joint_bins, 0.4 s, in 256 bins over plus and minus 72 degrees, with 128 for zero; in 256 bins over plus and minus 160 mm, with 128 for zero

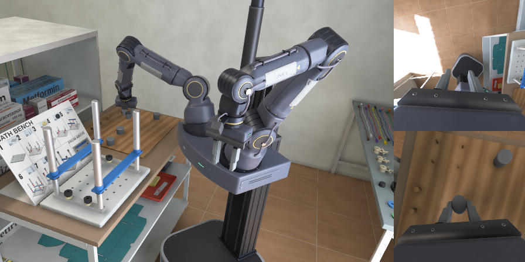R joints 38 55 -49 85 27 23 44, 196 -697 806, -21 -30 -93, -82 57 0, 33. L joints -15 -12 -22 113 -25 77 25, 296 337 1139, 0 0 -100, 43 -90 0, 42. Torso joints 576. Base. Camera 765 898 1618, -49 -74 -47, -86 51 8

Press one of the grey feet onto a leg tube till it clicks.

103 114 123 144 116 124 119 69 128 128 128 128 128 128 128 97 128 128 128 128
